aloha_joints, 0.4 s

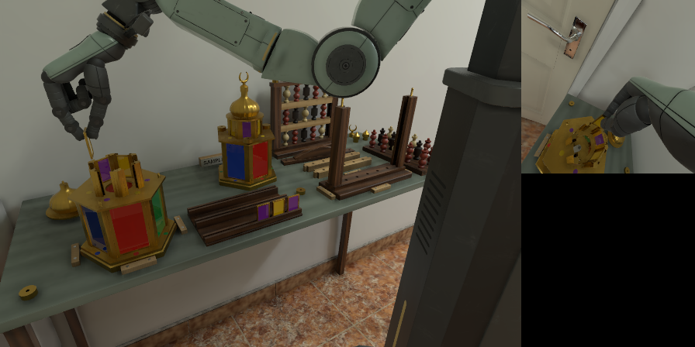R joints -87 27 89 18 -80 -26, 29 656 255, -2 5 -100, -44 90 5, 0, tips 20 49 148, 22 67 149, 8 54 76, -13 52 68. Torso joints 753. Base. Camera -457 284 423, 89 12 -43, 13 -99 -1
[-1.522, 0.475, 1.547, 0.322, -1.398, -0.458, 0.00, 0.020, 0.049, 0.148, 0.022, 0.067, 0.149, 0.008, 0.054, 0.076, -0.013, 0.052, 0.068, 0.753, 0.000, 0.000, 0.000]

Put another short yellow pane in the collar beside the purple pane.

[-1.515, 0.489, 1.491, 0.355, -1.366, -0.507, 0.00, 0.021, 0.057, 0.145, 0.024, 0.058, 0.147, 0.008, 0.054, 0.076, -0.013, 0.052, 0.068, 0.753, 0.000, 0.000, 0.000]
